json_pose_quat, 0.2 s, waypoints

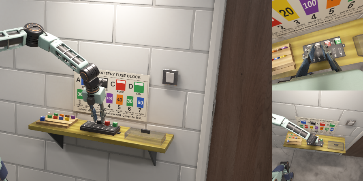R 316 -550 799, 44 -10 -89, -23 -97 0, 29. Base. Camera -1355 -839 1355, 97 6 -23, 8 -100 6
{"arm": {"position": [0.316, -0.550, 0.799], "rotation": [0.027, 0.966, -0.111, 0.232], "gripper": 0.029}, "base": [0.000, 0.000, 0.000]}

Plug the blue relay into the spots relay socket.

{"arm": {"position": [0.316, -0.542, 0.818], "rotation": [0.025, 0.966, -0.104, 0.234], "gripper": 0.032}}
